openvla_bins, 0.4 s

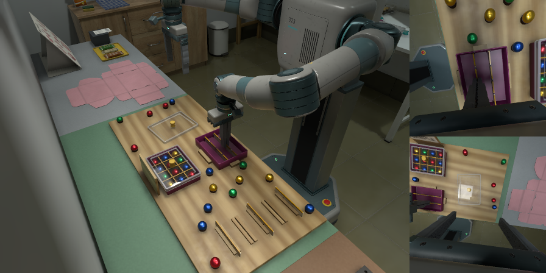R -111 -295 1175, 3 77 64, -52 -53 66, 128. L 80 26 1130, 3 77 64, -85 35 -39, 2. Base. Camera 791, -3 -77 -64

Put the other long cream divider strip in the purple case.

128 128 128 128 128 128 255 128 128 128 128 128 128 52 128 128 128
